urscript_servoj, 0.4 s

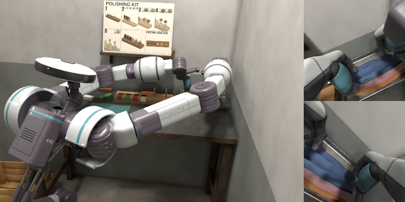R joints -30 141 70 57 101 -54 -11, 1051 -377 870, 6 -19 -98, 91 41 -3, 26, tips 22 35 153, 30 81 155, 6 81 154. L joints 136 0 -80 65 52 -89 91, 950 -223 869, 9 -19 -98, -91 -41 0, 41, tips 21 -27 153, 30 -89 155, 6 -89 154. Torso joints 166. Base. Camera -586 -866 1582, 78 46 -43, 52 -85 3
servoj([-0.5201, 2.4607, 1.2298, 0.9939, 1.7615, -0.9501, -0.1908]) # right
rq_move(199) # right
set_thumb([0.022, 0.035, 0.153]) # right
set_index([0.030, 0.081, 0.155]) # right
set_middle([0.006, 0.081, 0.154]) # right
servoj([2.3670, -0.0079, -1.3970, 1.1410, 0.9020, -1.5510, 1.5945]) # left
rq_move(167) # left
set_thumb([0.021, -0.027, 0.153]) # left
set_index([0.030, -0.089, 0.155]) # left
set_middle([0.006, -0.089, 0.154]) # left
set_torso([0.166])
set_base([0.000, 0.000, 0.0000])

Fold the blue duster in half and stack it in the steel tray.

servoj([-0.5229, 2.4574, 1.2278, 1.0000, 1.7594, -0.9433, -0.1876]) # right
set_thumb([0.022, 0.034, 0.154]) # right
servoj([2.3634, -0.0101, -1.3979, 1.1378, 0.9009, -1.5511, 1.5931]) # left
rq_move(166) # left
set_thumb([0.021, -0.027, 0.154]) # left
set_index([0.030, -0.089, 0.154]) # left
